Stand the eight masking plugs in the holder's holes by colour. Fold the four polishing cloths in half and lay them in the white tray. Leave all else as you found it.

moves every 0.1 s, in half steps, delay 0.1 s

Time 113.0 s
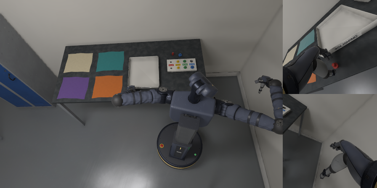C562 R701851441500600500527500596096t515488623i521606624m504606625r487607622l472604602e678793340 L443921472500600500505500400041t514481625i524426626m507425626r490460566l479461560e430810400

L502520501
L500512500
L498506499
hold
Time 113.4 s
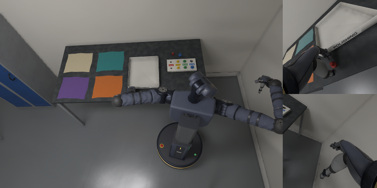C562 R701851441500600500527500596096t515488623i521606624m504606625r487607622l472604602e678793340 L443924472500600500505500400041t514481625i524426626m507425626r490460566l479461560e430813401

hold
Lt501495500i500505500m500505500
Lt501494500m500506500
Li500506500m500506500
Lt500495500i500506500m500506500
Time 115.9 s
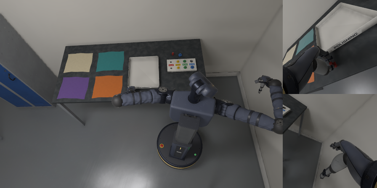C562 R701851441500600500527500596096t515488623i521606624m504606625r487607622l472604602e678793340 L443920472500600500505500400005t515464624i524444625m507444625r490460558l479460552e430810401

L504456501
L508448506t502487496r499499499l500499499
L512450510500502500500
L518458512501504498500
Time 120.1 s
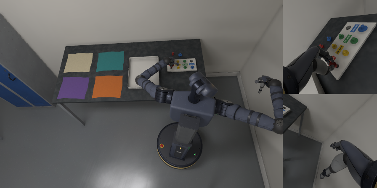C562 R701851441500600500527500596096t515488623i521606624m504606625r487607622l472604602e678793340 L540915546500600500458500409005t515465624i524445625m507444625r490457556l478459551e465865474

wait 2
L500502500
L500506500
L501508498503500500500
L500510497
L498510499503500500500
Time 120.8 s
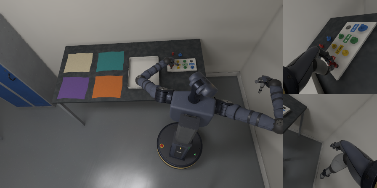C562 R701851441500600500527500596096t515488623i521606624m504606625r487607622l472604602e678793340 L540916546500600502458502409005t515465624i524445625m507444625r490457556l478459551e465866474

L500510500
L500510500
L500510500
L500510500
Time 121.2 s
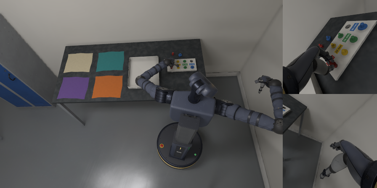C562 R701851441500600500527500596096t515488623i521606624m504606625r487607622l472604602e678793340 L540919546500600502458502409005t515465624i524445625m507444625r490457556l478459551e465867473

L500512500
L500512500
L500512500
L500510500
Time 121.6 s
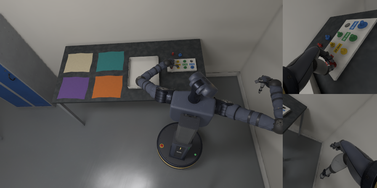C562 R701851441500600500527500596096t515488623i521606624m504606625r487607622l472604602e678793340 L540921546500600502458502409005t515465624i524445625m507444625r490457556l478459551e465868473

L498508499
hold
hold
hold
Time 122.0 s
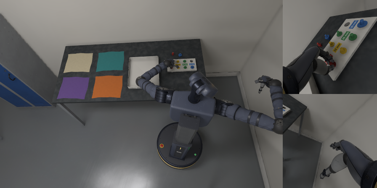C562 R701851441500600500527500596096t515488623i521606624m504606625r487607622l472604602e678793340 L540922546500600503458503409005t515465624i524445625m506444625r490457556l478459551e466868473

Lt500490497i499505498m499505498
L500502500t500496499i500502499m500502499
Lt500501500i500499500m500499500
Lt500502500i500498500m501498500
Lt500503500i500497500m500497500
Lt500504500i500496500m500495500
Lt500512500i500488500m500485500r500502504l500500503
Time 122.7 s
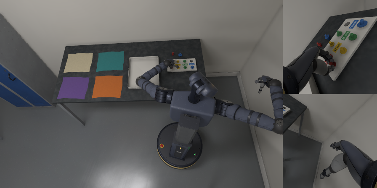C562 R701851441500600500527500596096t515488623i521606624m504606625r487607622l472604602e678793340 L540922546500600502458502409011t515468624i524442625m507442625r490457556l478459551e466868473

Lt500513500i499484500m500484500r500501504l500501503
Lt500510500m500489500r500502507l501502506
Ll500501504
Lr500500504l500500503
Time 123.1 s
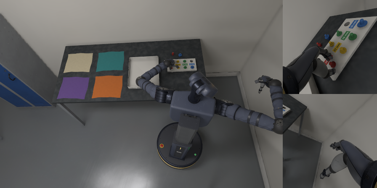C562 R701851441500600500527500596096t515488623i521606624m504606625r487607622l472604602e678793340 L540922545500600502458502409039t515480624i524426625m507426625r490460563l479460556e466868473

Lr500500502l500500502
Lr500500502
hold
Lr500500501l500500501
Lr500500501
hold
L500498500l501500501
L500492500
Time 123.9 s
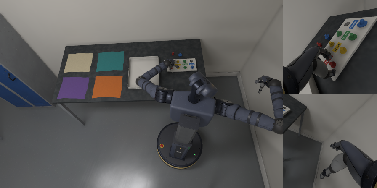C562 R701851441500600500527500596096t515488623i521606624m504606625r487607622l472604602e678793340 L540922546500600502458502409040t515481624i524426625m507426625r490460566l478460559e466868473

L500482500
L500474500
L499468502
L501468514
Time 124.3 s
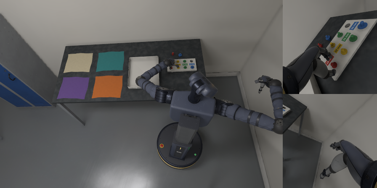C562 R701851441500600500527500596096t515488623i521606624m504606625r487607622l472604602e678793340 L540918546500600503458502409040t515481624i524426625m507426625r490460566l479460560e465866473

L504470529
L507476545500498500500
L509482554500496500500
L510488557497494500500
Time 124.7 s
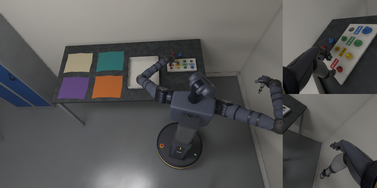C562 R701851441500600500527500596096t515488623i521606624m504606625r487607622l472604602e678793340 L541912555500600502459502409040t515481624i524426625m507426625r490460566l479460560e470865478

L510492560497490500500
L509494567500488500500
L511496569500490500500
L510496557500492500500
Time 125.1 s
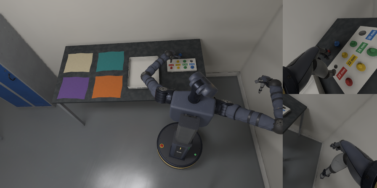C562 R701851441500600500527500596096t515488623i521606624m504606625r487607622l472604602e678793340 L543911567500600501465501406040t515481624i524426625m507426625r490460566l479460560e482863485

L507498542500494500500
L502498523500496500500
hold
hold
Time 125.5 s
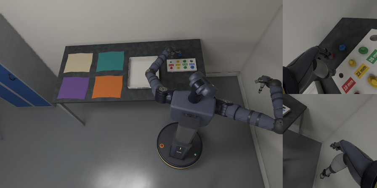C562 R701851441500600500527500596096t515488623i521606624m504606625r487607622l472604602e678793340 L544910575500600499469500405040t515481624i524426625m507426625r490460566l479460560e487862488

hold
hold
R500504500
R500510500e500508500 Le496500502
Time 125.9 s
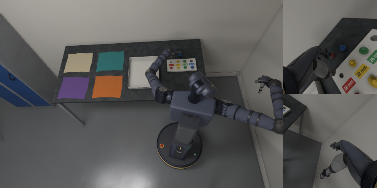C562 R701851441500600500527500596096t515488623i521606624m504606625r487607622l472604602e678793340 L544910574500600500469500405040t515481624i524426625m507426625r490460566l479460560e487862488

R500516500e500518500 Le495504503
R500522500e500524500 L500498500e496512505
R500526500e500528500 Le496516505
R500530500e498532499 L500498500e496520505
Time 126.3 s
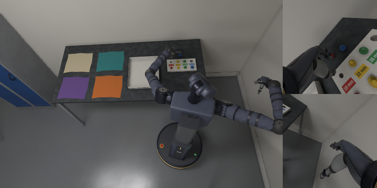C562 R701856441500600500527500596096t515488623i521606624m504606625r487607622l472604602e678798340 L544910574500600500469500405040t515481624i524426625m507426625r490460566l479460560e486864488

R500534500e498536499 Le496522505
R500538500e500540500 Le496524505
R498540499e500540500 Le498524506
R500540500e500540500 Le498524506
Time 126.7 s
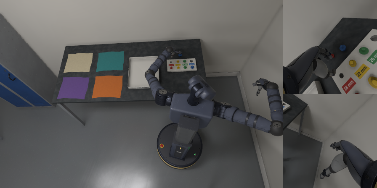C562 R701863441500600500527500596096t515488623i521606624m504606625r487607622l472604602e678806340 L544910574500600500469500405040t515481624i524426625m507426625r490460566l479460560e485870489

R500540500e500540500 Le498524506
R500538500e500540500 Le498524506
R500536500e500538500 Le501522506
R500532500e500534500 Le501520506
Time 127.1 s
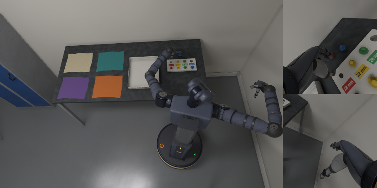C562 R701872441500600500527500596096t515488623i521606624m504606625r487607622l472604602e678815340 L544910574500600500469500405040t515481624i524426625m507426625r490460566l479460560e485875491

R498528499e500528500 Le499516504
R498522499e500522500 L500502500e500512503
R500514500e500516500 Le500510503
R500508500e500510500
